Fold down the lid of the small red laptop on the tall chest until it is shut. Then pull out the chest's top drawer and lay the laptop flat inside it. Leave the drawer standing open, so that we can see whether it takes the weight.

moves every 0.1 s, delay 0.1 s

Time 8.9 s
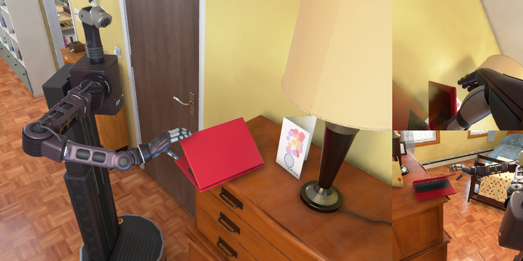C534 R487665476583549526543414527081t513489603i518589604m503590605r489590602l476588586e378646458

R499491512504511517500
R501492513504511517500
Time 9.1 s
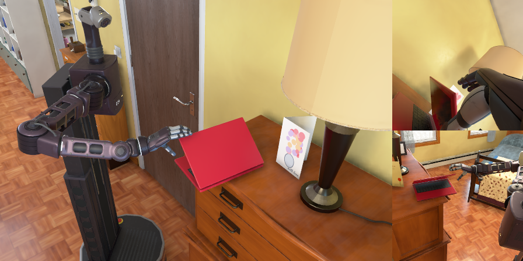C534 R486664477579558521554419521081t513490603i518589604m503590605r489590602l476588586e375645459

R503493514505511517500
R505494514505511517500e510507497
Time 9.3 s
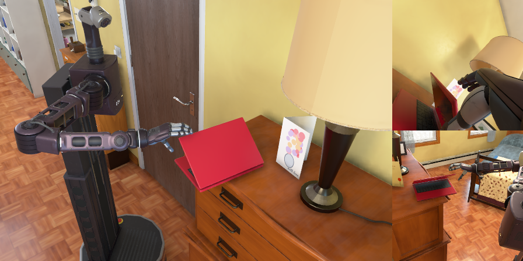C534 R486662479573566517565425514081t513490603i518589604m503590605r489590602l476588586e374645459

R509494514507510516500
R514495516508510516500
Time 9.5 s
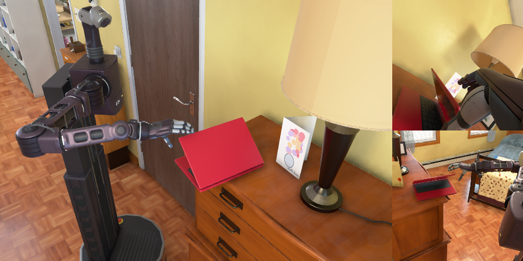C534 R486661482566574514574433506081t513490603i517589604m503590605r489590602l476588586e376648458

R520496517510509515500
R525498518512509514500
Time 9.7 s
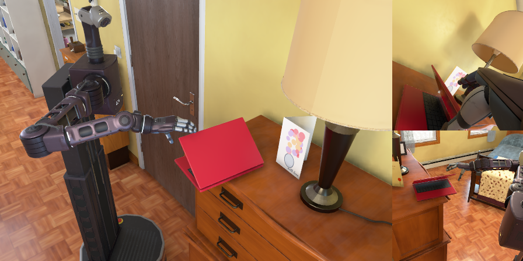C534 R488660484559579515580441498081t513490603i517589604m503590605r489590602l476588586e381647457

R530500519514508513500
R534501520515508512500
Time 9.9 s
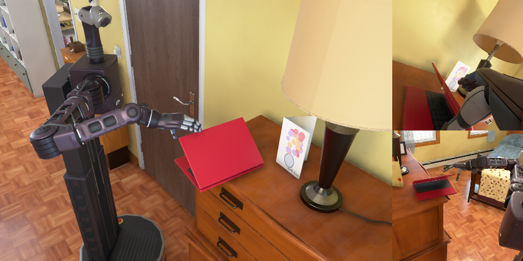C534 R493660488552583518585449488081t513490603i517589604m503590605r489590602l476588586e389647455

R536501520515508511500
R536501520515508510500
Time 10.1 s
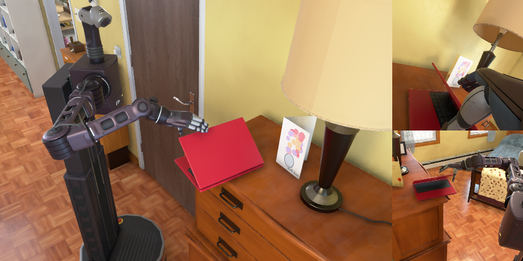C534 R499660491546585524588458479081t513490603i517589604m503590605r489590602l476588586e400647455

R533505521514507509500
R528511522512505507500
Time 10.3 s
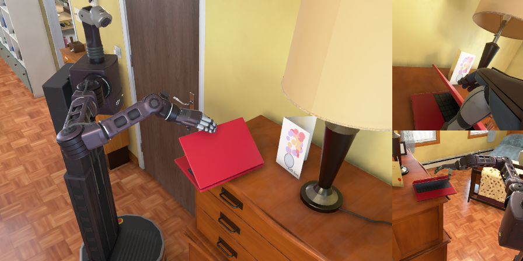C534 R506660495541586531590467470081t513490603i517589604m503590605r489590602l476588586e410647456

R517518521508504505500
R507523519505504502500
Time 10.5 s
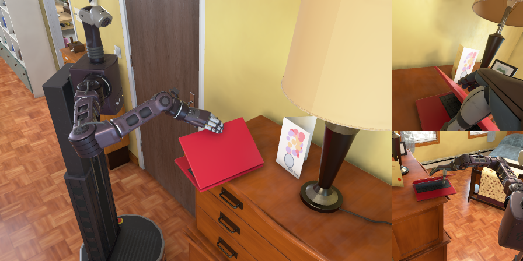C534 R512662499538585537590475464081t513490603i517589604m503590605r489590602l476588586e418647457

R499525519505506501500
R495528522508509503500
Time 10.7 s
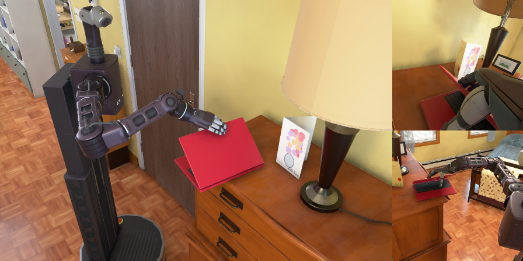C534 R514666502538584539589478460081t513490603i517591604m503592604r490591602l476588586e421648458

R496529522511513504500m500496501
R498529521513514505500r500496501
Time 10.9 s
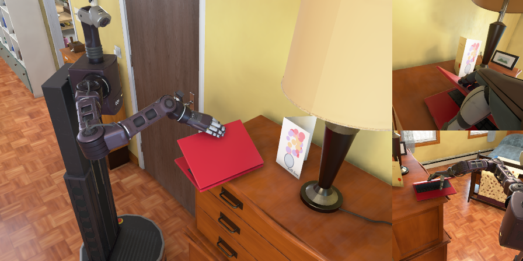C534 R513669505540583540587479456081t513490603i518590604m504593604r490592601l476588586e422650459

R499528518514514505500m499495502r499495502
R500528515514513505500m499494502r499493502
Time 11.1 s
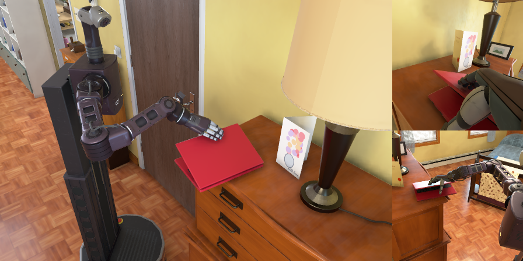C534 R512674509543580543582485444081t513490603i518589604m504593604r490594600l476588586e424652459

R500526512512510504500r498492503
R500522509509507504500m499495501r498490504
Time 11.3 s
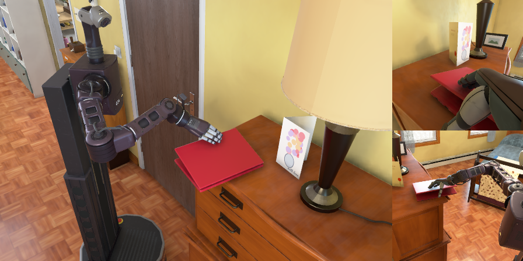C534 R512679512546576545576492436081t513490603i518589604m504591605r491596600l476588586e426654460

R500519507507504504500r497488504
R500518506506503503500r497486505
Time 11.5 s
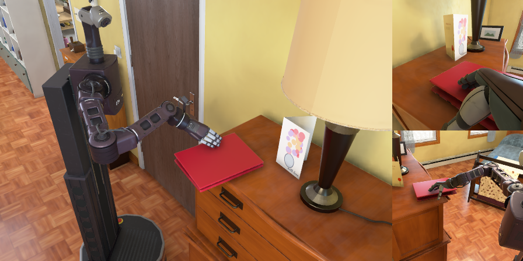C534 R513682513548574547572497431081t513490603i518589604m503588606r491597599l476588586e427656461

R500515505505502503500m500501500r497484505
R500510504503501502500m500503499r496484505
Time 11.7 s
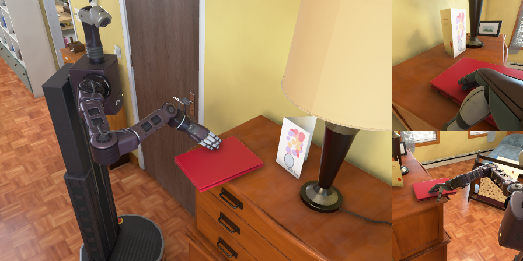C534 R513685514548573548571500429081t513490603i518589604m503587606r492597600l476588586e428658461

Rr496482505
Rr495481505
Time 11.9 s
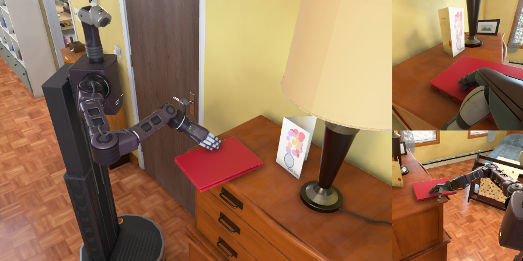C534 R513685514549573548570500428081t513490603i518589604m504587606r494597599l477589585e428658461

Rr494479506
R500505504t500511501i500494501m499493500r494480504l499494503
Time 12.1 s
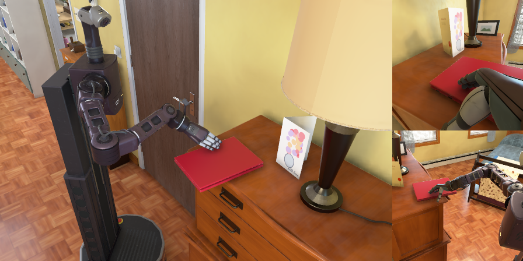C534 R513685514550573547569499428081t513490603i518589604m504588605r494596600l477588585e428658461

R500494504506501504500t500516501i500488501m499488500r495480503l499491505
R499482500510502504500t500515501i500487501m499488500r496482502
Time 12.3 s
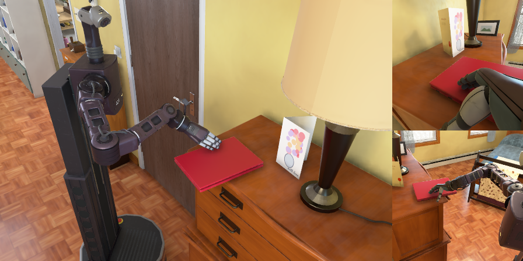C534 R513685514549573548569500428078t513495604i517585605m504585605r494593600l477586587e428658461

R498473488515505504500t500512500i500489500m500489500r497486501l500494503
R495470471518506503500t500511500i500489500m500488500r499489500l500490502
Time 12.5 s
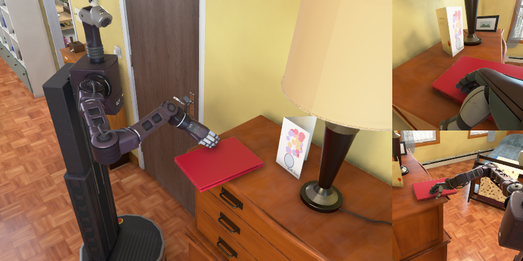C534 R513681514548570552568507427059t513505605i517576606m503577605r490578602l476580590e428657461

R492478456519508503500t500511500i500489500m500488500r500488500l500489502
R491488446519508503500t500510500i500489500m500488500r500488500l500487501
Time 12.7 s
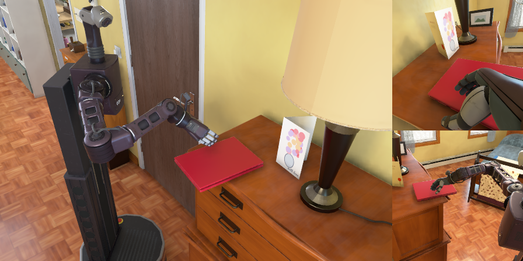C534 R512675507550565558564518425046t513511605i517570606m503570606r489572602l477574592e424654459

R491495443519508503500t500503500i500495500m500495500r500490500l500490500
R492497443519508502500t500503500i500495500m500496500r500495500l500496500
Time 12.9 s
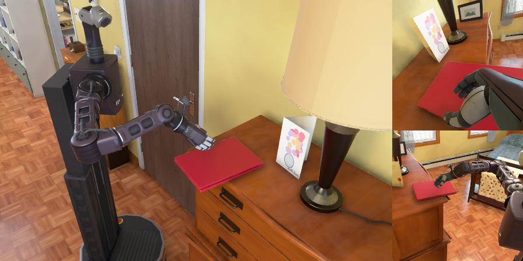C534 R510673496552558563559529425034t513517605i517563606m503563606r490565602l477567592e416653457

R492497443519509502500t500503499i500496499m500498499r500497500l500497500
R492496442519509503500t501514497i500491498m500495499
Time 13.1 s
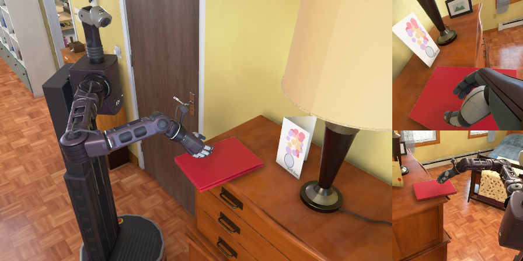C534 R509673485555550567555540426031t513517605i517561606m503561606r489561602l477564592e409651456

R492496442519509503500t500505499i500496499m500498499r500499500
R492497443519508503500t501512497i500494499m500496499
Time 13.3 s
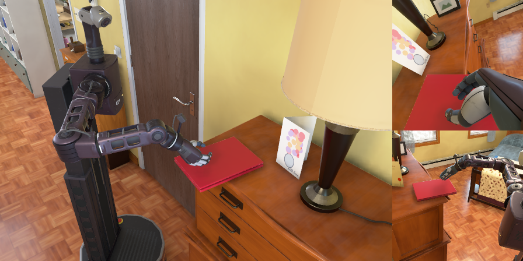C534 R507672473558542570549550429021t513524603i517556604m503559605r490561602l477562592e404650455

R491497443519508503500t499493501i500504501m500501500
R492497445519508502500m500502501
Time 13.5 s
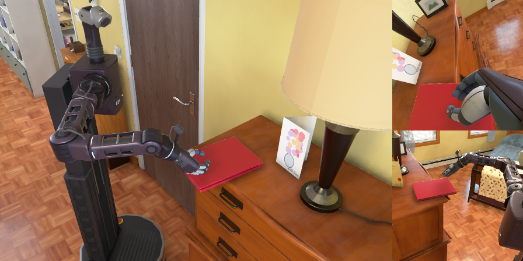C534 R506671462561534572544560434015t513528602i517554604m503557604r490560602l477562592e401650455

R493500449518509502500t499491502
R494505456518509503500
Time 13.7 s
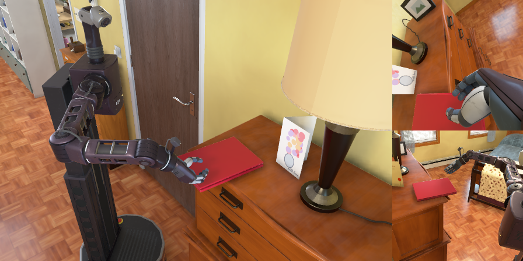C534 R504670450565525572540569440025t512521604i517559605m503559605r490560602l477562592e401650455

R496511465519509503500
R497517473519508503500
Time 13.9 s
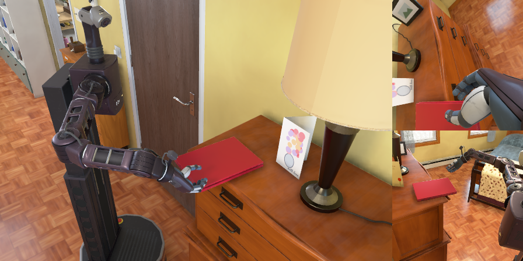C534 R503671442568518571535577447028t512519604i517559605m503560605r490560602l477562592e403650455

R499524482518508503500
R500528489518509503500
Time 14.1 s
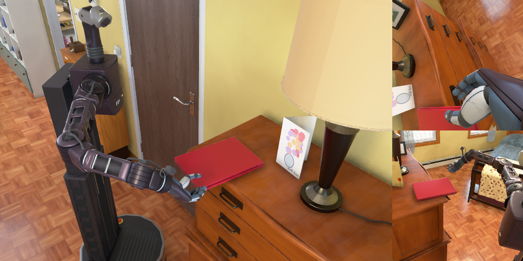C534 R503674438571512569532582453028t512519604i517559605m503560605r490560602l477562592e406652455

R501534496519509503500
R501537501519509503500e507511502
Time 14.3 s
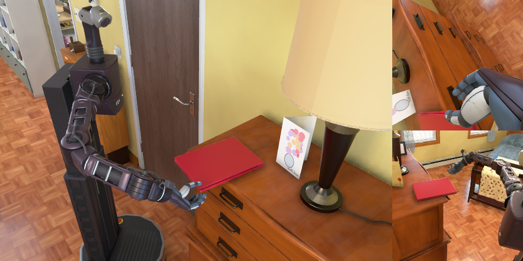C534 R503680434576503565527589465028t512519604i517559605m503560605r490560602l477562592e408654456

R502539504519508503500e509512503
R502539506518508503500
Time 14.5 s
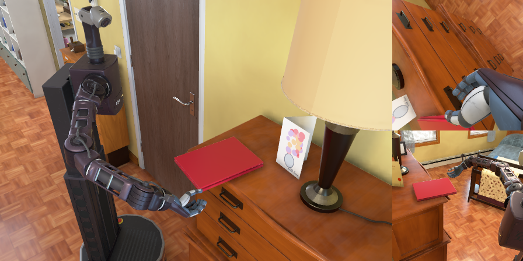C534 R503688434579496561524594475028t512519604i517559605m503560605r490560602l477562592e409656456

R503541507519508503500
R504540509518509503500
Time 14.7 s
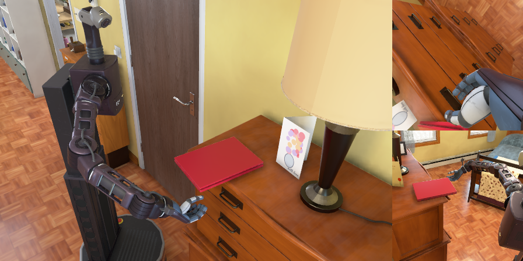C534 R504696435583490556521597486028t512519604i517559605m503560605r490560602l477562592e411659456

R509541516517508503500
R515539524515507503500
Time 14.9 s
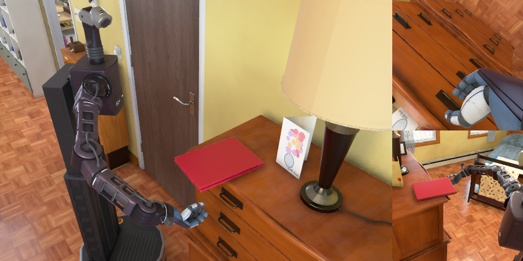C534 R505701436585486551519598495028t512519604i517559605m503560605r490560602l477562592e413663457

R521531533510504502500
R525521537
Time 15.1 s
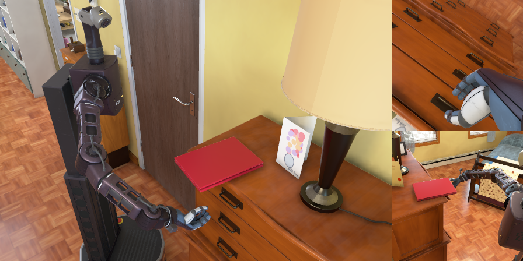C534 R508711441588482543517598507028t512519604i517559605m503560605r490560602l477562592e415667459

R527513534
R527508528
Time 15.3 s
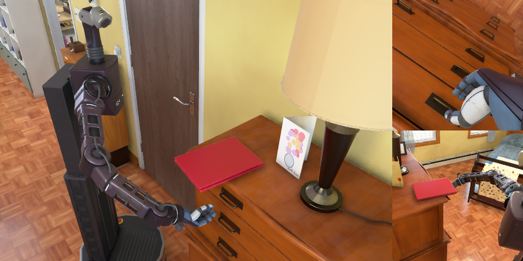C534 R514715448588481543517598508028t512519604i517559605m503560605r490560602l477562592e417670460

R526504522
R523501516
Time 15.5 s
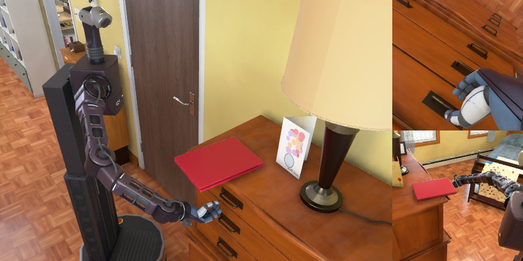C534 R519716453588481543517598508028t512519604i517559605m503560605r490560602l477562592e421672462

R521499512
R518499510
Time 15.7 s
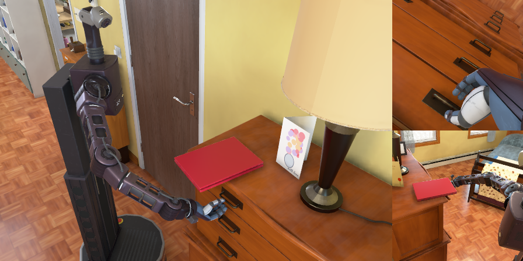C534 R524717455588481543517598508028t512519604i517559605m503560605r490560602l477562592e425673463

R511499507
hold
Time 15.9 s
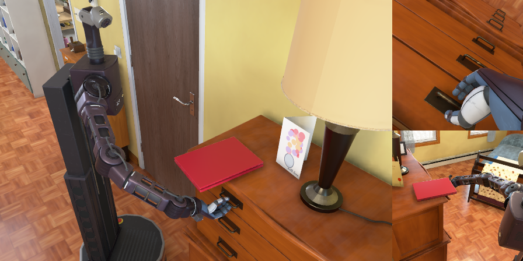C534 R527717457588481543517598508028t512519604i517559605m503560605r490560602l477562592e428674465

hold
hold
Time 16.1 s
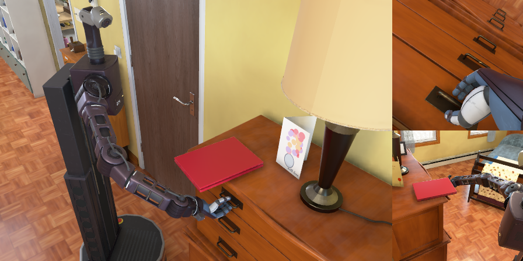C534 R528717457588481543517598508028t512519604i517559605m503560605r490560602l477562592e429674466

hold
hold
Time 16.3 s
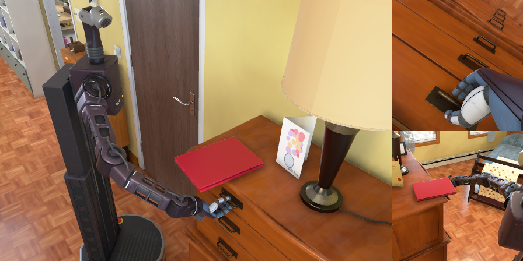C534 R528716457588481543517598508028t512519604i517559605m503560605r490560602l477562592e429674466

R498499502
hold
R498498502
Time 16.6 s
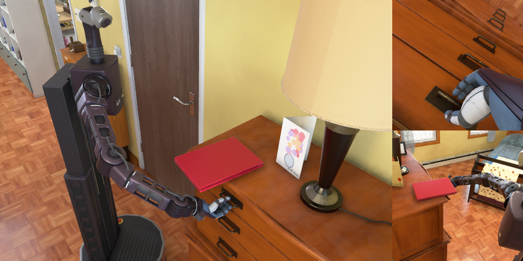C534 R528717457588481543517598508028t512519604i517559605m503560605r490560602l477562592e429674465

hold
hold
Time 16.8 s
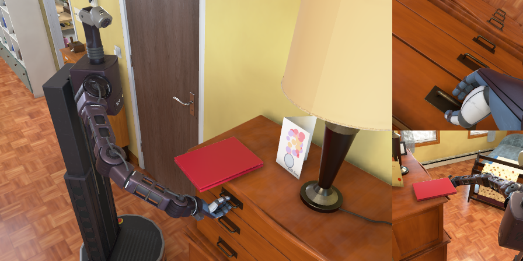C534 R527716458588481543517598508028t512519604i517559605m503560605r490560602l477562592e428674465

Rt500502500i500499500m500499500r500499500l500499500
Rt500505500i500496500m500495500r500495500l500496500
Rt500505500r500495500
Rt500505500i500496500m500495500r500495500l500495500
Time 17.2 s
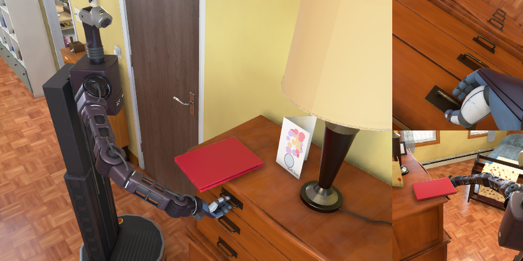C534 R528716458588481543517598508025t512521604i517558605m503558605r490559602l477561592e428674465

Rt500504500i500495500m500495500r500495500l500495500
Rt500504500m500495500r500495500l500495500
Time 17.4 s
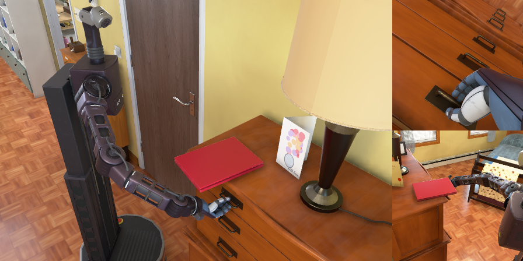C534 R527716458588481543517598508019t512524604i517556605m503555605r490555602l477558592e428674465

Rt500504500i500495500m500495500r500495500l500495500
Rt500504500i500495500m500495500r500495500l500494500
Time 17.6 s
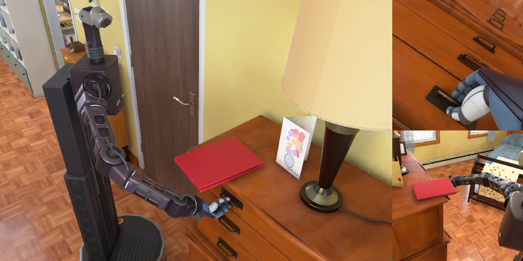C534 R527716458588481543517598508014t512526604i517553605m503552605r490552602l477555592e428674465

Rt500504500i500495500m500495500r500495500l500494500
Rt500504500i500495500m500495500r500495500l500494500
